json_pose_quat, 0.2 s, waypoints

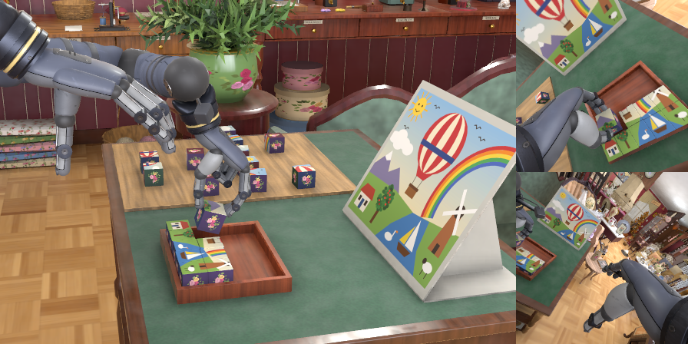R 444 -195 313, 20 6 -98, 93 32 21, 96, tips 15 -12 123, 21 106 124, 4 106 125, -13 107 122, -28 104 102. L 504 177 96, -28 -10 -96, -90 -31 29, 36, tips 15 -21 124, 24 -72 125, 6 -72 125, -10 -42 56, -22 -42 51. Camera 670 -951 578, -8 93 -35, 100 9 2
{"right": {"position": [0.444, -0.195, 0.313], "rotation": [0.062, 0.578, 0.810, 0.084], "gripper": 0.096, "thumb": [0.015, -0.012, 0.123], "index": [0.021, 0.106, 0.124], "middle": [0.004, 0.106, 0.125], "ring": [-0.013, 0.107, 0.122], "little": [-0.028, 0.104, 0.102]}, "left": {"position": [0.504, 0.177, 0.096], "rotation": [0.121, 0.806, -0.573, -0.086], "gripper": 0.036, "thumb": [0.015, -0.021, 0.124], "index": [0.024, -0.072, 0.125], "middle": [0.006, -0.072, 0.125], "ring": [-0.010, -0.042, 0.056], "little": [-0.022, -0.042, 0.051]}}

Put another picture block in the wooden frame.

{"left": {"position": [0.502, 0.177, 0.094], "rotation": [0.141, 0.808, -0.570, -0.046], "gripper": 0.021, "thumb": [0.016, -0.031, 0.122], "index": [0.023, -0.066, 0.124], "middle": [0.006, -0.068, 0.124], "ring": [-0.011, -0.042, 0.056]}}
